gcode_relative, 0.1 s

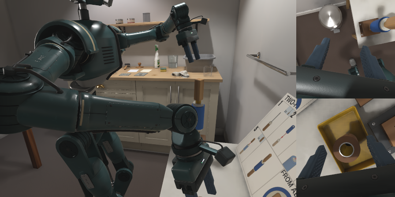R 448 -444 923, 29 -15 -94, -48 -88 -1, 74. L 479 78 1180, 32 -12 -94, -54 -84 -8, 56. Base. Camera 365 -767 1291, -11 94 -34, 99 10 -4

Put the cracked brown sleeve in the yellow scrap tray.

T1 G91 G1 X-7.5 Y4.0 Z19.5
